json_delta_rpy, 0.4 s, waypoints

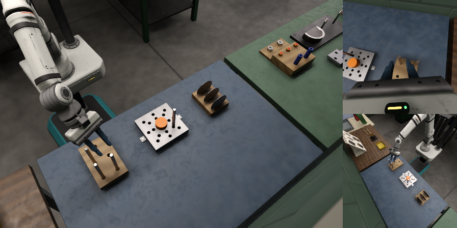R 662 -73 187, 59 15 -79, 24 -97 0, 34. Base. Camera 1067 -144 960, -39 37 -84, 65 76 2

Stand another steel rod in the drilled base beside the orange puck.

{"arm": {"position": {"x": 15.6, "y": 4.2, "z": -22.0}, "rotation": {"roll": -0.2, "pitch": 0.0, "yaw": 0.0}, "grip": 0.22}}
